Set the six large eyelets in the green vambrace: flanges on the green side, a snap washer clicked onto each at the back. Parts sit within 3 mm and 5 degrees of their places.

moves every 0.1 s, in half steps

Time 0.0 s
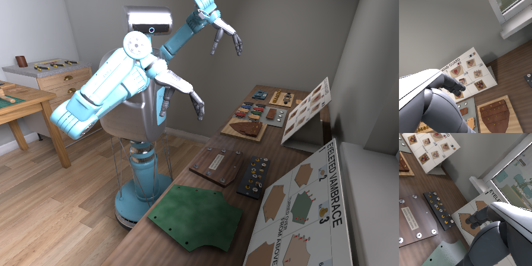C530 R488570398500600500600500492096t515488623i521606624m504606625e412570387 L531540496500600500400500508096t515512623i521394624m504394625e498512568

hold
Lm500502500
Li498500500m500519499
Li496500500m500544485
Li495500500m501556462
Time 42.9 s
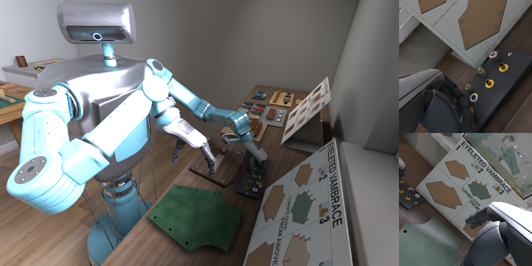C530 R498594365500600500590500457096t515488623i521606624m504606625e432572323 L559642416500600500421500561000t518464606i519446608m507457568e507609495

L500498498
L498494496
L498488496m500499498
L498482496
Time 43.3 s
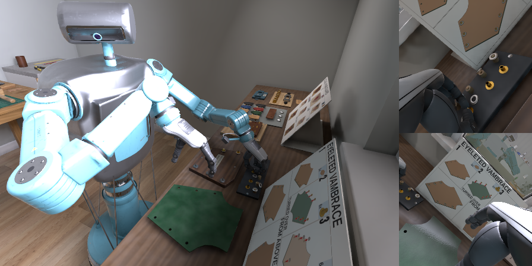C530 R498594365500600500590500457096t515488623i521606624m504606625e432572323 L558641416500600500421500561000t518464606i519446608m507456565e507609494

L490472498
L478462500500502500500
L452468504500508500500
L424482509500518500500
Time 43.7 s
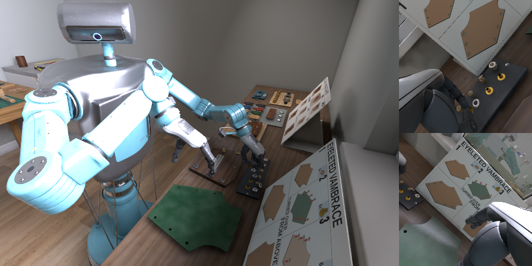C530 R498594365500600500590500457096t515488623i521606624m504606625e432572323 L555635416500600500421500562000t518464606i519446608m507456564e508608496

L406496511500524500500
L402502511502526502500
L400504509502526502500e486514534
L400504509500526502500
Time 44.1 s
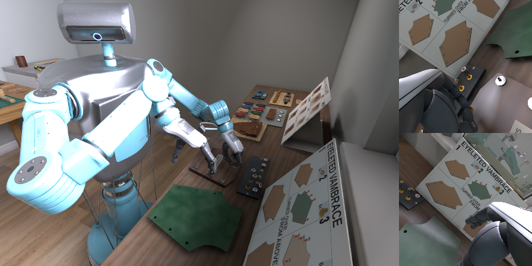C530 R498594365500600500590500457096t515488623i521606624m504606625e432572323 L533634418501600500434500575000t518464606i519446608m507456564e504612503

L400502509500526502500
L400502509502526502500
L402502511502526502500
L404502511500524502500
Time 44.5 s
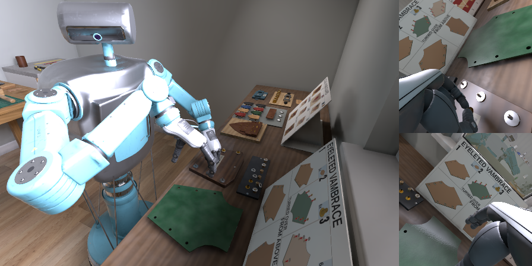C530 R498594365500600500590500457096t515488623i521606624m504606625e432572323 L512634421500600500450500586000t518464606i519446608m507456564e501615508

L424502509500520500500
L448502504500514500500
L474504500t500497499i501504498
L490508500
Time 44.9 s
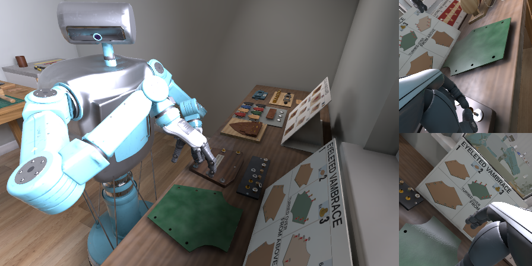C530 R498594365500600500590500457096t515488623i521606624m504606625e432572323 L500634422501600500459501591000t518464606i519446608m507456564e498617510

hold
hold
hold
L502504498
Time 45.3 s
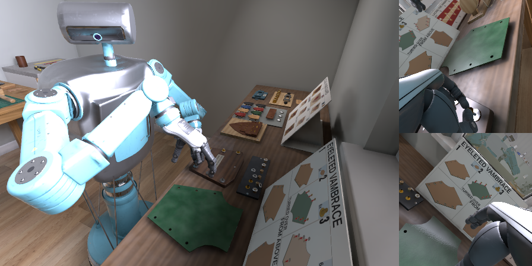C530 R498594365500600500590500457096t515488623i521606624m504606625e433572323 L500635422500600500459500591000t518464606i519446608m507456564e498618510

L502508498
L502512500
L502512500
L500512500
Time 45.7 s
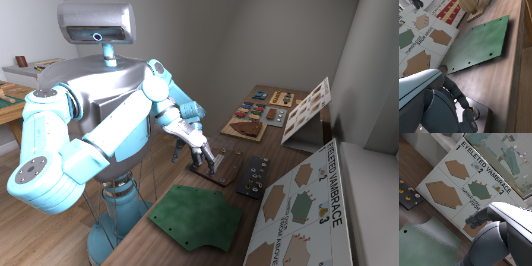C530 R498594366500600500590500457096t515488623i521606624m504606625e433572323 L500637422500600500459500591000t518464606i519446608m507456564e497618510

L500510500
hold
hold
hold
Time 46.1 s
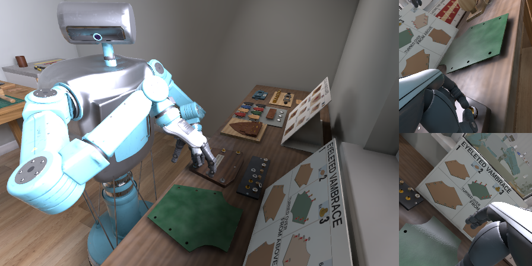C530 R498594366500600500590500457096t515488623i521606624m504606625e433572323 L500638422500600500459500591000t518464606i519447608m507456564e497619511

L500498500t500498500i500502499
Lt500500499i500499500
L500496500t500501500
L500492500t500502500i500498500
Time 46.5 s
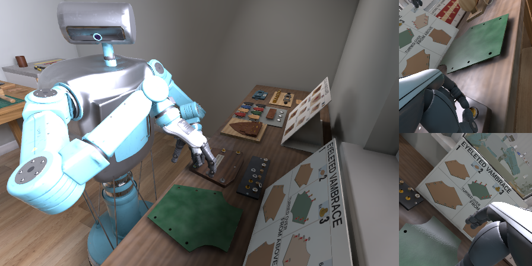C530 R498594365500600500590500457096t515488623i521606624m504606625e433572323 L500638422500600500459500591000t518465606i519446608m507456564e497618511

L500488500t500504500i499495500m500500502
L504486500t500509501i499489500m500501505
L522490500i499489500m500501507
L546494498t500504500i499492500m499500506
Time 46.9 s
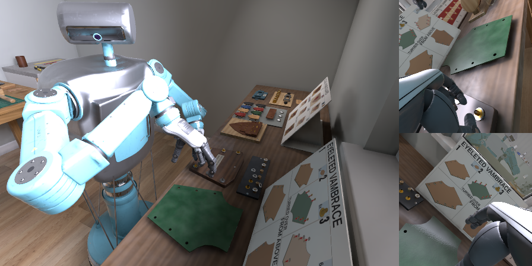C530 R498594365500600500590500457096t515488623i521606624m504606625e433572323 L503635422500600500459500591012t518473607i518435608m507457570e498617510

L572498497500498500500m499500505
L590500499
L598500499500498500500m500500502
L600498497500498500500
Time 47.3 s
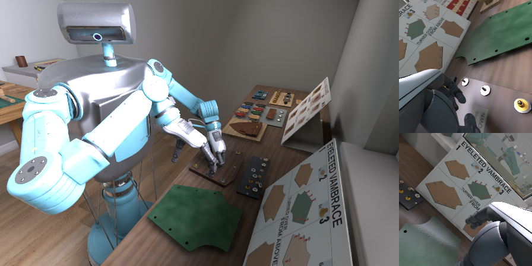C530 R498594366500600500590500457096t515488623i521606624m504606625e433572323 L522635421500600500458500591013t518472606i518433608m506457573e503613510

L600498497500496500500
L598498497m500500501
L598498497
L598500497498498498500
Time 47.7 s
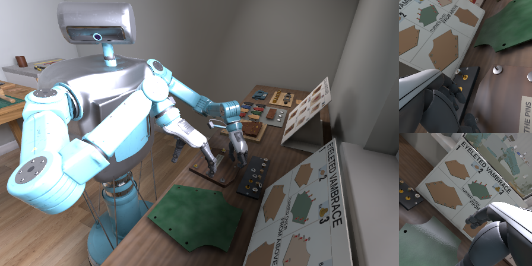C530 R498594365500600500590500457096t515488623i521606624m504606625e433572323 L543635420500600500456499590013t518472606i518433608m506457574e508608507

L596508499498496498500
L588516499
L560524500
L530528500
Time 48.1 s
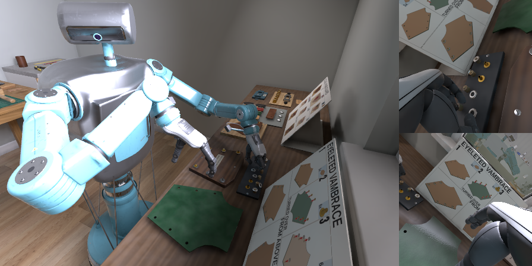C530 R498594365500600500590500457096t515488623i521606624m504606625e433572323 L559639420500600500455500589013t518472606i518433608m506457574e511604501

L510526500
L502520500
L498514498
L498510500
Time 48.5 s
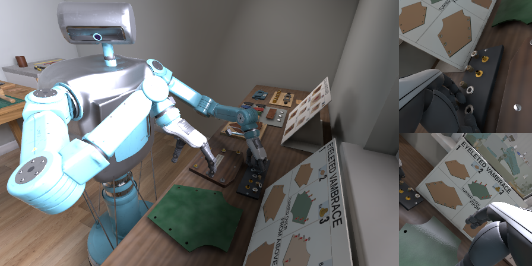C530 R498594366500600500590500457096t515488623i521606624m504606625e433572323 L559643419500600500455500589013t518472606i518433608m506457574e510606500

L500506500
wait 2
Lt500497500i500503500
Lt500495500i500505500
hold
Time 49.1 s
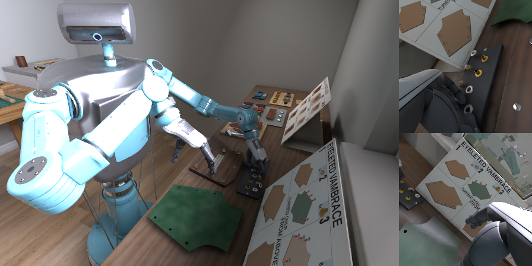C530 R498594365500600500590500457096t515488623i521606624m504606625e432572323 L559643419500600500455501589009t518470606i518435608m506457574e510606500

Li501505500
Li501505500
Lt500499500
Lt500502500i499500500
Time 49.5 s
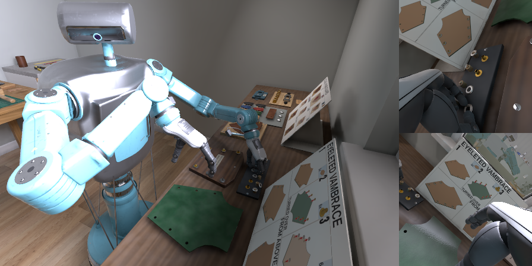C530 R498594365500600500590500457096t515488623i521606624m504606625e432572323 L559643419500600500455501589005t518468606i519440608m506457574e510606500

Lt500500499i500501499m500500498
Lt500498498i500502498m500500497
Lt500497499i500504499m500500497
Lm500500497
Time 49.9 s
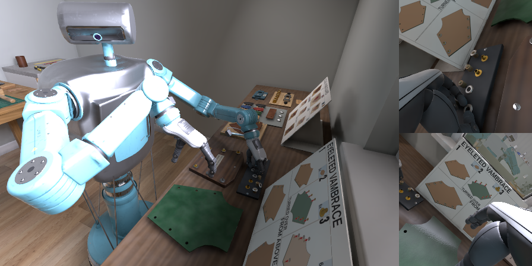C530 R498594365500600500590500457096t515488623i521606624m504606625e433572323 L559643420500600500455500589005t518468606i518440607m506457572e510606500

Li501504499m500500497
Lm500500497
Lm500500497
L500498500
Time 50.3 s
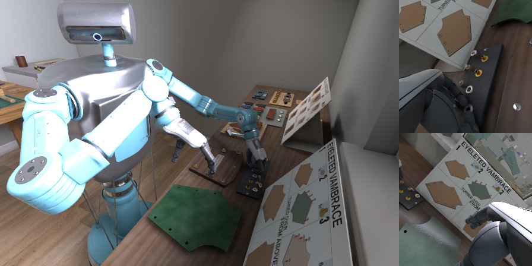C530 R498594366500600500590500457096t515488623i521606624m504606625e433572323 L559643420500600500455500589004t518468607i519440608m506457568e510606500

L500494500m500500497
L500486500
L500480500
L504476498m500499498
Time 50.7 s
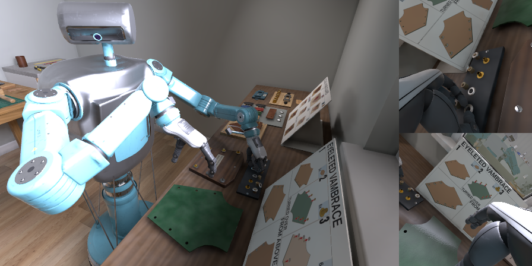C530 R498594365500600500590500457096t515488623i521606624m504606625e433572323 L559640420500600500455500589004t518468607i519440608m506456566e510605500

L512476494
L520484488
L528494484
L528500486
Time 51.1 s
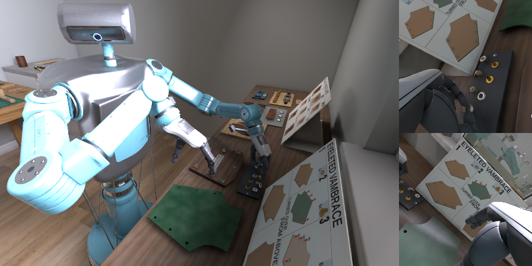C530 R498594365500600500590500457096t515488623i521606624m504606625e433572323 L563637417500600500455500589005t518468607i519440608m506455564e512602496

L524504488502498500500
L516504492
L506502496500500500500
hold
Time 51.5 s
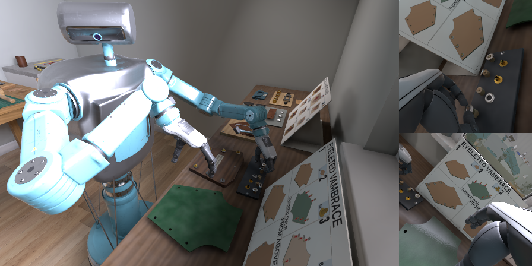C530 R498594365500600500590500457096t515488623i521606624m504606625e433572323 L567638415500600500455499589005t518468607i519440608m506455564e513601492

L500500502
hold
hold
L500502500
L502506500
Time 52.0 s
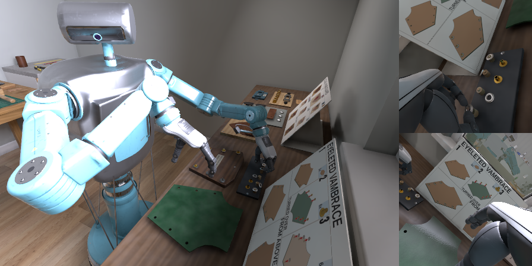C530 R498594365500600500590500457096t515488623i521606624m504606625e433572323 L567638416500600500455500589005t518468607i519440608m506455564e513601493

L502508500
L500508500
L500506500
L500506500
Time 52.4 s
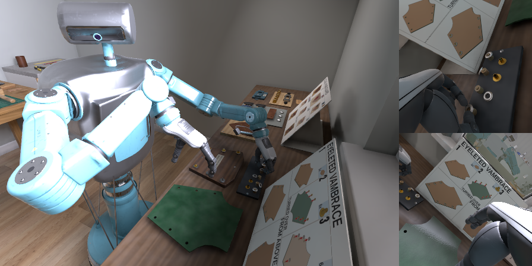C530 R498594365500600500590500457096t515488623i521606624m504606625e433572323 L567639416500600500455500589005t518468607i519440608m506455564e513601493

hold
hold
hold
Lt500499499i500502499
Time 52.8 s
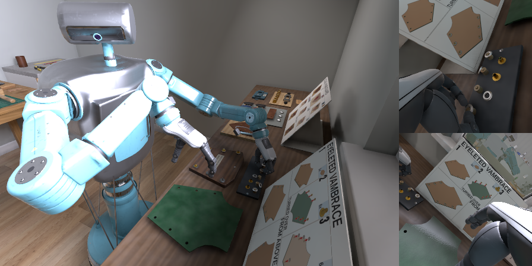C530 R498594365500600500590500457096t515488623i521606624m504606625e432572323 L567640416500600500455500589005t518468607i519440608m506455564e513601493

Lt500501500i500501500
Li500499500
Lt500502500i500498500
Lt500503500i500496500m500500501
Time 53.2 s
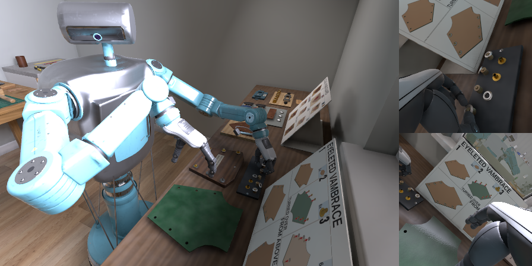C530 R498594365500600500590500457096t515488623i521606624m504606625e433572323 L567640416500600500455500589006t518469607i519440608m506455564e513601493

Lt500504500i499494500m500501505
Lm500501507
Lm500501507
Lm500500505
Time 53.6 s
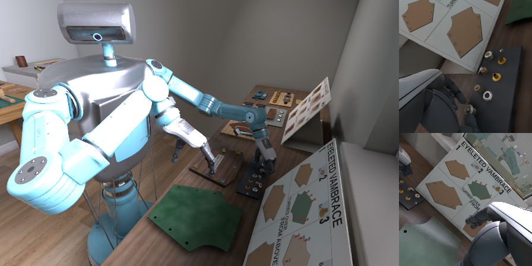C530 R498594365500600500590500457096t515488623i521606624m504606625e433572323 L567640416500600500455500589012t518473607i518434608m506457570e513601493

Lm500500503
Lm500500502
hold
L500496500
L500492500
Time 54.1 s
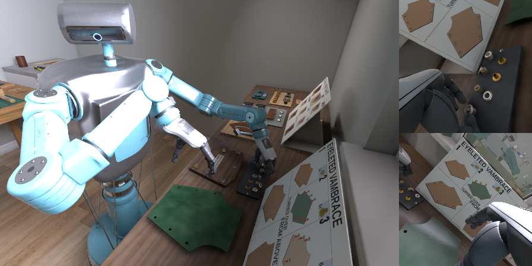C530 R498594365500600500590500457096t515488623i521606624m504606625e433572323 L567640416500600500455500589013t518473607i518434608m506457574e513601493

L500486500
L500482500
L500484500
hold
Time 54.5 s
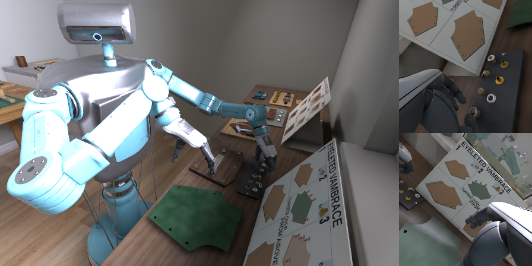C530 R498594365500600500590500457096t515488623i521606624m504606625e433572323 L567636416500600500455500589013t518473607i518434608m506457574e513600493

hold
hold
L494500494500506500500t500498500i500501500
L488500488500512500500t500497499i500503499m500500499
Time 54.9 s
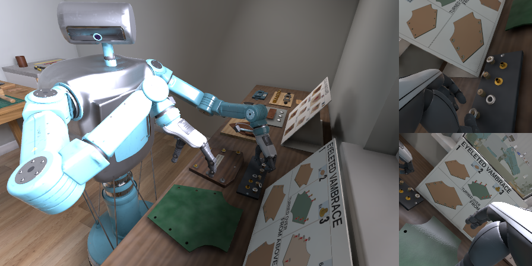C530 R498594366500600500590500457096t515488623i521606624m504606625e433572323 L566636415500600500457500590012t518472607i518434608m506457574e513600492

L478498478500520500500t500498500i500502500m500500501
L470496470500528500500i500501499
L468496466500532500500t500498499i501503499m500500499
L466498466500532500500t500499500i500501500m500499500
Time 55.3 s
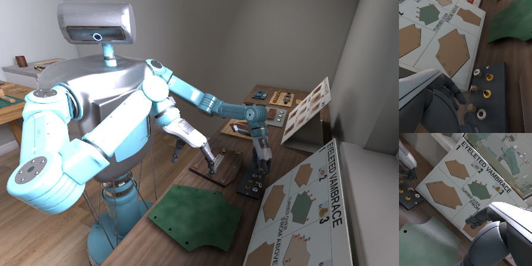C530 R498594365500600500590500457096t515488623i521606624m504606625e433572323 L560635409500600500476500597008t518470606i518437607m506457573e513599489

L466502466500532500500t500499499i500502499m500499499
L466508464500528500500t500500501i500501501m500500501
L474516472500518500500t500499500i500501500
L482522482t500497499i500503499m500500498
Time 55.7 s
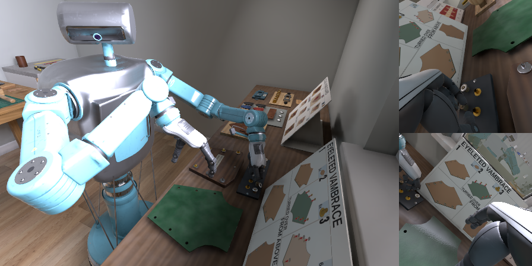C530 R498594365500600500590500457096t515488623i521606624m504606625e433572323 L554638403500600500493500600007t518469606i518438608m506457574e513599484

L492524494t500499500i500500501m500500501
L496520498i500500501
L500514500t500501501i500499501m500500502
L500508500
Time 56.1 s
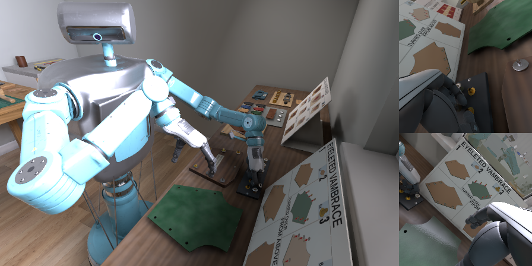C530 R498594366500600500590500457096t515488623i521606624m504606625e433572323 L553641402500600500493500600006t518468606i518438608m506457574e512601483

L500504500
L500502500
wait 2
Lt500495500i501505500
hold
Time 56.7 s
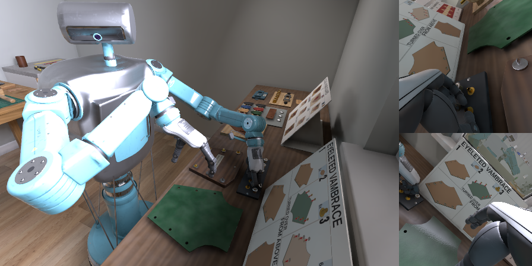C530 R498594365500600500590500457096t515488623i521606624m504606625e433572323 L553642402500600500493500600005t518468607i518438608m506457574e511601483

Li500505500
Li500505500
Li500505500
Lt500499500i501505500
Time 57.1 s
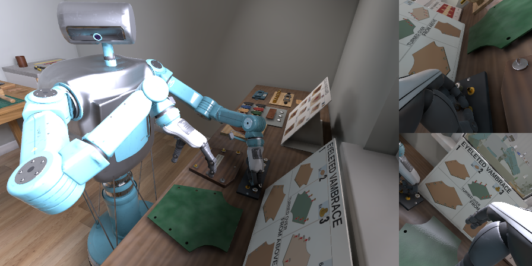C530 R498594365500600500590500457096t515488623i521606624m504606625e432572323 L553642402500600500493500600000t518464607i519444609m506457574e511601483

Lt500502499i500501499
Lt500499498i500502498m500500497
hold
Lt500496499i500503499m500500497
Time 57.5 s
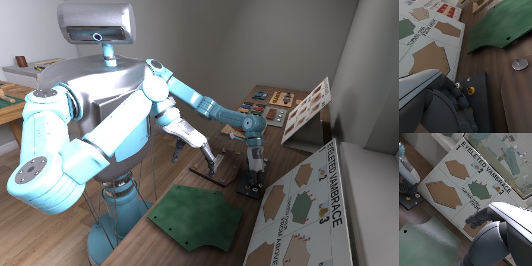C530 R498594365500600500590500457096t515488623i521606624m504606625e433572323 L553642402500600500493500600000t518465606i519446608m506457572e511601483

Lt500498499i500502499m500500497
Lm500500497
Lm500500497
hold
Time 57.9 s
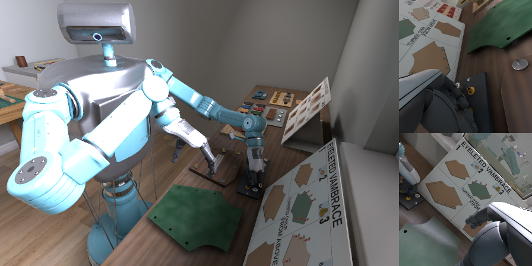C530 R498594365500600500590500457096t515488623i521606624m504606625e433572323 L553642402500600500493500600000t517465606i519446608m506457569e511601483

L500496500
L500492500
L500486500
L498480500
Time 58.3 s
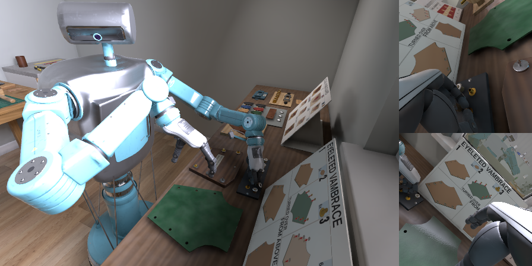C530 R498594365500600500590500457096t515488623i521606624m504606625e433572323 L553640402500600500493500600000t517465606i519446608m507457568e512601483

L488470502
L472462506500496500500e506496526
L440472514500488502500
L412488521500478502500
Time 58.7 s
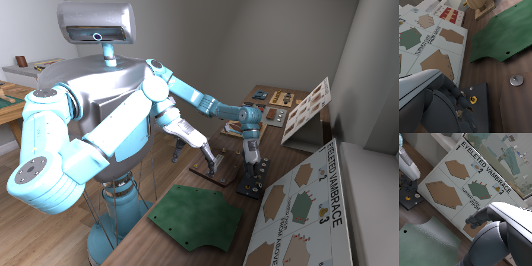C530 R498594365500600500590500457096t515488623i521606624m504606625e432572323 L546634404500600500489500599000t517465606i519446608m507457568e512601489

L398500521500474500500
L394502521500474500500t501497499
L394502521500472502500i501503499m500499499
L400500521500474502500
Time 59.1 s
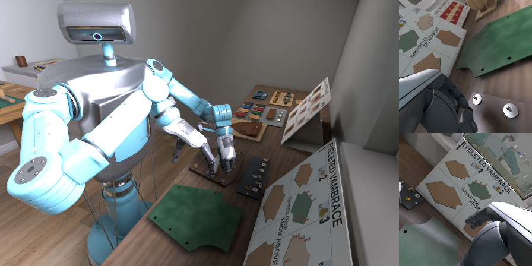C530 R498594365500600500590500457096t515488623i521606624m504606625e432572323 L524634409501600500469500595000t518464606i519446608m507456568e507610499

L424500517500480502500t501496498m500499498
L452502510500488502500i500504498m500500498
L478506504500494502500m500500498
L492508500t500496499i500503498
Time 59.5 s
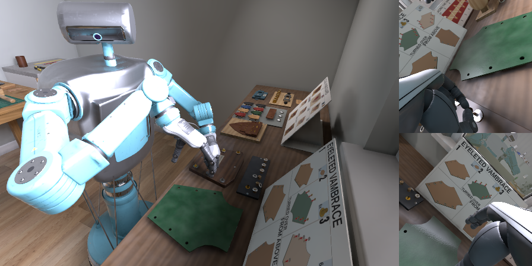C530 R498594365500600500590500457096t515488623i521606624m504606625e432572323 L513634411500600500460500591000t518464606i519446608m507456566e503614501

Lt500498500
Lm500500501
L500500500t500497499m500500502
Li500502499
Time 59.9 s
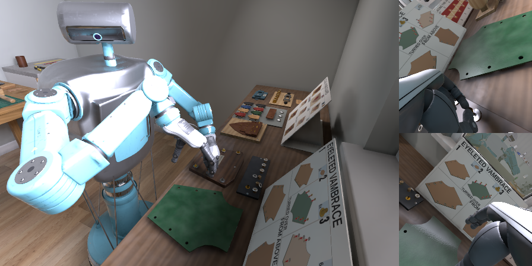C530 R498594365500600500590500457096t515488623i521606624m504606625e432572323 L513635411500600500459500591000t518465607i519446608m507456566e503615501

hold
L500502500
L498506500
L498510500
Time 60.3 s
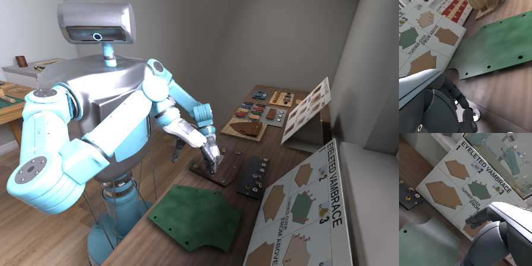C530 R498594365500600500590500457096t515488623i521606624m504606625e432572323 L513636411499600500459500591000t518464607i519446608m507456567e502615501

L500512500
L500512500
L500510500
L500508500
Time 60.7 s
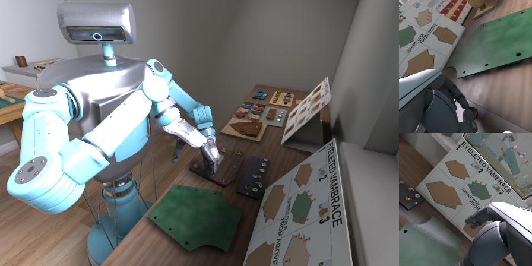C530 R498594365500600500590500457096t515488623i521606624m504606625e432572323 L512638411499600500459500591000t518464607i519446608m507456567e502616502

hold
hold
hold
L500498500t500499499i500501499
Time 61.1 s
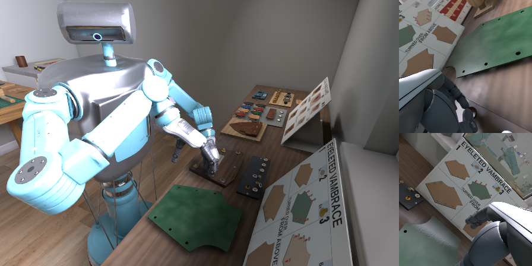C530 R498594365500600500590500457096t515488623i521606624m504606625e432572323 L512638411499600500459500591000t518464607i519446608m507456567e501616502

L500496500t499500500i500501500
L500494500t500501500i500499500
L500494500t500502500i500498500
L500488500t500503500i499496500
